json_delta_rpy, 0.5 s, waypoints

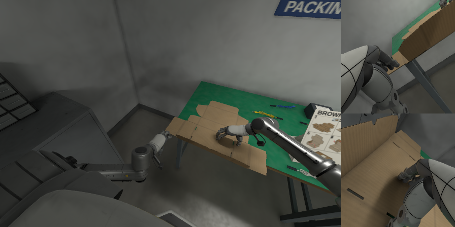R 654 -87 817, 1 3 -100, 1 100 3, 104, tips 9 -7 133, 25 112 135, 7 113 136, -11 113 131. L 457 241 821, 37 0 -93, -93 1 -37, 104, tips 9 10 133, 25 -108 136, 6 -112 136, -11 -113 132. Base. Head 27 45. Camera 125 38 1471, 63 32 -71, 45 -89 0

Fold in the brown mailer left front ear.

{"right": {"position": {"x": -2.7, "y": -3.1, "z": -9.4}, "rotation": {"roll": -1.6, "pitch": 0.7, "yaw": 0.2}, "grip": 0.85, "thumb": {"thumb_x": 0.5, "thumb_y": 1.7, "thumb_z": 0.3}, "index": {"index_x": 0.0, "index_y": 0.1, "index_z": 0.0}, "middle": {"middle_x": 2.0, "middle_y": -11.0, "middle_z": 1.0}, "ring": {"ring_x": 0.0, "ring_y": 0.1, "ring_z": 0.0}}, "left": {"position": {"x": -21.0, "y": -45.4, "z": -25.0}, "rotation": {"roll": -0.3, "pitch": -5.1, "yaw": 0.5}, "thumb": {"thumb_x": 0.2, "thumb_y": 0.0, "thumb_z": 0.1}, "index": {"index_x": 0.3, "index_y": -4.4, "index_z": -1.6}, "middle": {"middle_x": 0.0, "middle_y": -0.1, "middle_z": 0.0}, "ring": {"ring_x": 0.0, "ring_y": -0.1, "ring_z": 0.0}}}
